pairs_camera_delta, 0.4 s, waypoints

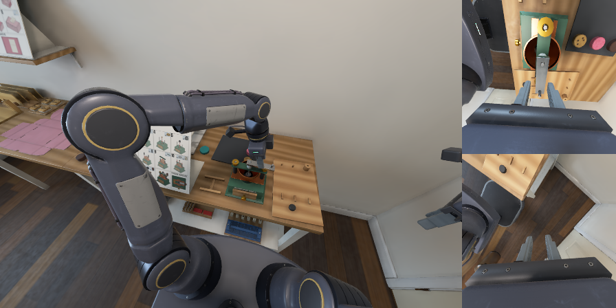R 469 155 361, 0 65 76, 90 -33 28, 26. L 114 25 568, 24 68 70, 26 -74 63, 34. Base. Camera 657, 0 -65 -76

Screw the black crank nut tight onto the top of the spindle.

R: position x=+0 y=+0 z=+0 | L: position x=+20 y=+39 z=-46 rotation rx=+1.2 ry=+6.6 rz=+11.8 grip=+5 | base forward=+0 left=+0 turn_left=+0.0
